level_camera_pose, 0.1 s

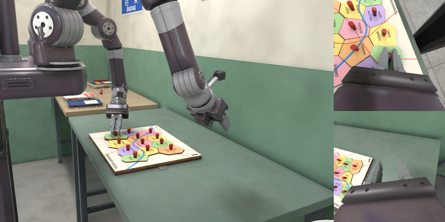R 158 239 800, 47 64 61, 79 0 -61, 42. L -207 382 1133, 2 69 -72, -100 0 -3, 13. Base. Camera 431, 1 25 97, 100 -2 0
R540560450547564561579500439042 L448596533502569428400500497013 B500500500

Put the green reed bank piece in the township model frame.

L448597533502569428400500497000
